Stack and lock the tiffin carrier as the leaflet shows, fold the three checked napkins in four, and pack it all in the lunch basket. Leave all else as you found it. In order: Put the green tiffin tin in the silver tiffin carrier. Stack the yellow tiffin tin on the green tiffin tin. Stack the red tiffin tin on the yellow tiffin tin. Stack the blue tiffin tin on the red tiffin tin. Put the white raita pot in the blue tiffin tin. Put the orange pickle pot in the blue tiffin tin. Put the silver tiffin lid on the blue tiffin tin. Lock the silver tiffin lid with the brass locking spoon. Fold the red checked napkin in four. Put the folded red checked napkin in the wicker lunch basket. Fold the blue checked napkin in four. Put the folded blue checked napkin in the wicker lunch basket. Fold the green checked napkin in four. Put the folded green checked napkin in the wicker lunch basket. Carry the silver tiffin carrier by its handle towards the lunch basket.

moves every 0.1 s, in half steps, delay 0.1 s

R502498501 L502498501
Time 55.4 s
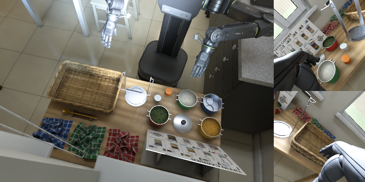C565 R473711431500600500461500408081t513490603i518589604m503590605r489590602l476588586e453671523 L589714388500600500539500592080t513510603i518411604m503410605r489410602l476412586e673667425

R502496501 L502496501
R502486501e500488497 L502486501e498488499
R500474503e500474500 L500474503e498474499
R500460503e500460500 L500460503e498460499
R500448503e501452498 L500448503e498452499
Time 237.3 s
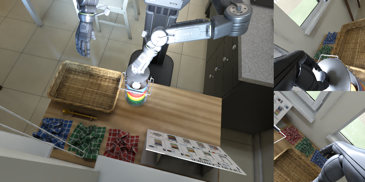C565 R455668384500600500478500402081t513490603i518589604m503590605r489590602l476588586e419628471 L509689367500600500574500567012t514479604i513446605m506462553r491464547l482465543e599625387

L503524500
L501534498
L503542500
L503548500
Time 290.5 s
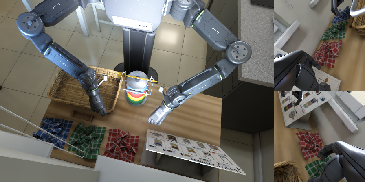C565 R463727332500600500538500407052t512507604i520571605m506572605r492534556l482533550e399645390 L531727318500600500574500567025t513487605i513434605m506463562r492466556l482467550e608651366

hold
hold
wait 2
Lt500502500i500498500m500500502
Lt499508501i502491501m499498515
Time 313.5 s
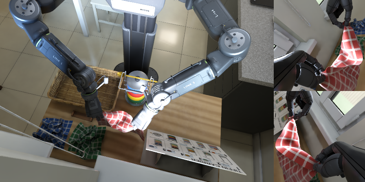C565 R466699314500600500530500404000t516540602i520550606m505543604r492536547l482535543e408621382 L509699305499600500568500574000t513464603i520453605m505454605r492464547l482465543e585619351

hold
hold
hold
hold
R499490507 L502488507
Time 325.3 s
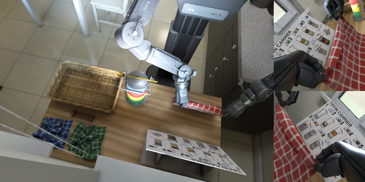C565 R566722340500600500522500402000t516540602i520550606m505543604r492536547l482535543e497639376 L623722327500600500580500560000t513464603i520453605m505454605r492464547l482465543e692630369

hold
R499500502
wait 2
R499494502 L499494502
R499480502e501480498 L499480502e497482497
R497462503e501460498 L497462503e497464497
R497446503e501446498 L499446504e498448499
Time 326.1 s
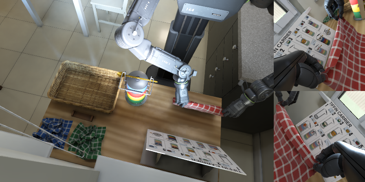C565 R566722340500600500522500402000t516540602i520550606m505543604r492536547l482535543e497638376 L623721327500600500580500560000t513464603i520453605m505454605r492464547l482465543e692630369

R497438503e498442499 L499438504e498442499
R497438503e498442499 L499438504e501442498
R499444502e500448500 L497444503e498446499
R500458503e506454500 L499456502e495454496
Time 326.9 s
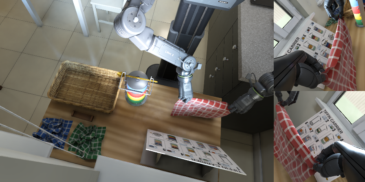C565 R566707340500600500522500402000t516540602i520550606m505543604r492536547l482535543e498623376 L623706327500600500580500560000t513464603i520453605m505454605r492464547l482465543e691614369

hold
hold
hold
hold
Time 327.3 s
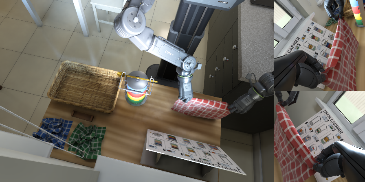C565 R566706340500600500522500402000t516540602i520550606m505543604r492536547l482535543e498623376 L623706327500600500580500560000t513464603i520453605m505454605r492464547l482465543e692614369

hold
hold
R497498503
hold
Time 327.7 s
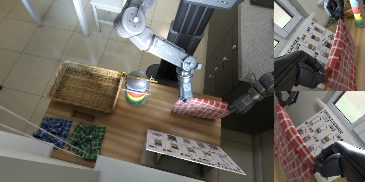C565 R566706340500600500522500402000t516540602i520550606m505543604r492536547l482535543e498623376 L623706327500600500580500560000t513464603i520453605m505454605r492464547l482465543e692614369

hold
hold
hold
hold
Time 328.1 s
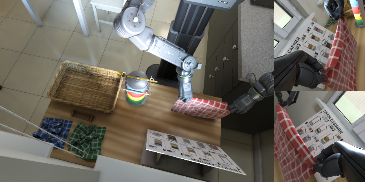C565 R566706340500600500522500402000t516540602i520550606m505543604r492536547l482535543e498623376 L623706327500600500580500560000t513464603i520453605m505454605r492464547l482465543e692614369

hold
hold
hold
hold
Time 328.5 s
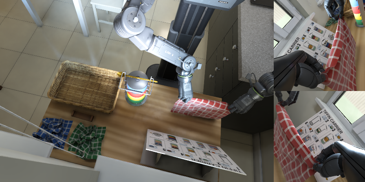C565 R566706340500600500522500402000t516540602i520550606m505543604r492536547l482535543e498623376 L623706327500600500580500560000t513464603i520453605m505454605r492464547l482465543e692614369

hold
hold
hold
hold
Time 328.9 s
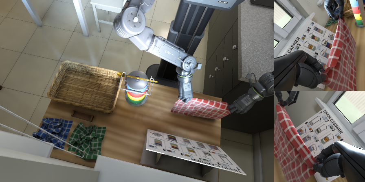C565 R566706340500600500522500402000t516540602i520550606m505543604r492536547l482535543e498623376 L623706327500600500580500560000t513464603i520453605m505454605r492464547l482465543e692614369

hold
hold
Re494514508
R500498503e481548529
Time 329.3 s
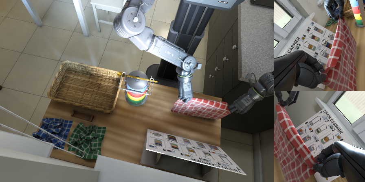C565 R566706340500600500522500402000t516540602i520550606m505543604r492536547l482535543e498623376 L623706327500600500580500560000t513464603i520453605m505454605r492464547l482465543e692614369

Re470582551
Re472602568
Re481608575
R496500502e495606580
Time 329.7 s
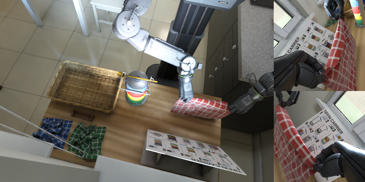C565 R567706340500600500522500402000t516540602i520550606m505543604r492536547l482535543e494634383 L623706327500600500580500560000t513464603i520453605m505455605r492464547l482465543e692614369

Re508604583
Re520600585
Re534598587
Re547592587
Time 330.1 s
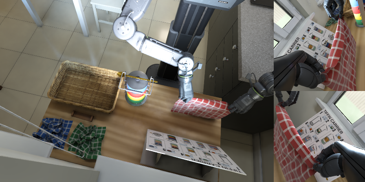C565 R567706340500600501522500402000t516540602i520550606m505543604r492536547l482535543e494652397 L623706327500600500580500560000t513464603i520453605m505455605r492464547l482465543e692614369

Re561586586
R497500503e575580584
R499498510e570564575 L499494510
R502492523e546540554 L503488521
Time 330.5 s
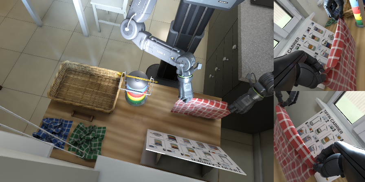C565 R566706340500600501522500402000t516540602i520550606m505543604r492536547l482535543e503667411 L623706327500600500580500560000t513464603i520453605m505455605r492464547l482465543e692614369

R506480539 L507480538
R513470556 L512470557
R516464568 L514466570
R518466575 L516466577
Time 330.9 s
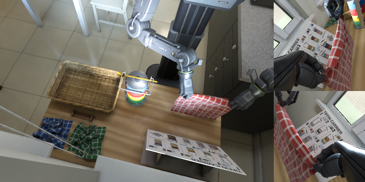C565 R567704345500600500521500402000t516540602i520550606m505543604r492536547l482535543e508672420 L625703332500600500580500560000t513464603i520453605m505454605r492464547l482465543e695613373

R522470573e550530577 L515474575
R517480570e608542620 L513482571500500500500
R513490566e616536626 L513490566
R509498570e578516605 L514496570
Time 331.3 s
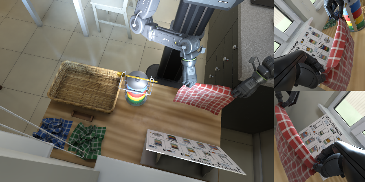C565 R571698357501600499522499402000t516540602i520550606m505543604r492536547l482535543e515677432 L627698344500600500580500561000t513464603i520453605m505455605r492464547l482465543e702612383

R512500573 L515498573
R514500577e518496575 L512500576
R514502577e515492575 L514502577
R515508573 L513508574
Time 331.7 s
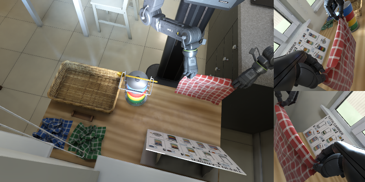C565 R573698369500600500522500402000t516540603i520550606m505543604r492536547l482535543e525679450 L630698356500600499580500561000t513464603i520453605m505455605r492464547l482465543e706610391

R516514568 L514512570
R514520561 L512518560
R512524554 L510524553
R508528549e502484554 L508528549
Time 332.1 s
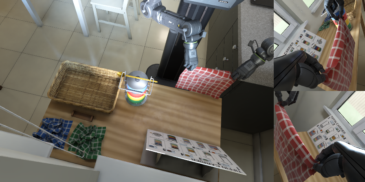C565 R576700381500600500521500402000t516539603i520550606m505543604r492536547l482535543e526677461 L633700368500600499580500561000t513464603i520453605m505455605r492464547l482465543e708609397

R508532546e513480558 L508532546
R506538539e511482552 L506538539
R505544531 L505544531
R503550518 L502550520
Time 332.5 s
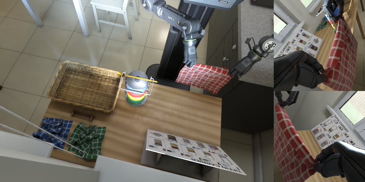C565 R578705389500600500521500402000t516539603i520550606m505543604r492536547l482535543e526673471 L635705376500600500580500561000t513464603i520453605m505455605r492464547l482465543e708611397

R499554507 L499552507
R495552493 L495552493
R493548481 L493548481
R490538468 L492540469
